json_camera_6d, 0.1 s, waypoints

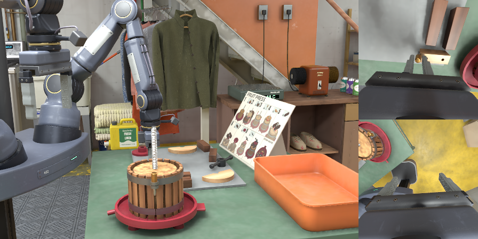R -274 -25 875, 2 98 22, -34 21 -92, 110. L -96 151 1450, 2 98 22, 17 21 -96, 21. Base. Camera 1314, -2 -98 -22
{"right": {"position": [-0.274, -0.025, 0.875], "rotation": [0.942, 0.058, -0.331, -0.336, 0.209, -0.918], "gripper": 0.110}, "left": {"position": [-0.096, 0.151, 1.450], "rotation": [0.984, -0.058, 0.166, 0.175, 0.213, -0.961], "gripper": 0.021}, "base": [0.000, 0.000, 0.000]}

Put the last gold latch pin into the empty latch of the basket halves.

{"right": {"position": [-0.274, -0.025, 0.875], "rotation": [0.942, 0.057, -0.331, -0.336, 0.209, -0.918], "gripper": 0.110}, "left": {"position": [-0.096, 0.150, 1.450], "rotation": [0.984, -0.063, 0.165, 0.174, 0.211, -0.962], "gripper": 0.000}, "base": [0.000, 0.000, 0.000]}
